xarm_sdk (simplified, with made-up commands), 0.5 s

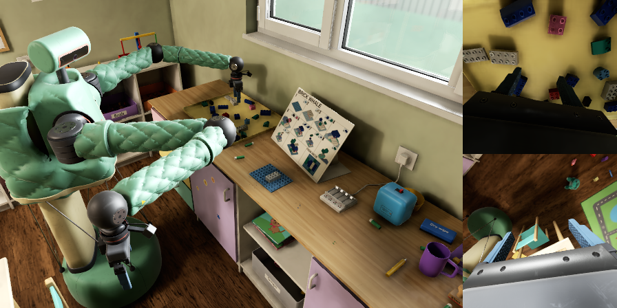R 259 -763 959, 0 0 -100, 0 -100 0, 110. L 868 423 806, 0 0 -100, -1 -100 0, 72. Camera 420 -1374 1712, 18 79 -58, 97 -24 -3
right.set_servo_cartesian([258.8, -762.7, 959.2, -180.0, 0.1, 0.0])
right.set_gripper_position(850)
left.set_servo_cartesian([867.7, 422.7, 805.9, 179.8, 0.0, -0.8])
left.set_gripper_position(560)

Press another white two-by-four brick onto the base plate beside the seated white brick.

right.set_servo_cartesian([258.7, -762.0, 960.1, -180.0, 0.1, 0.0])
left.set_servo_cartesian([869.3, 510.4, 787.0, 180.0, -0.1, 8.1])
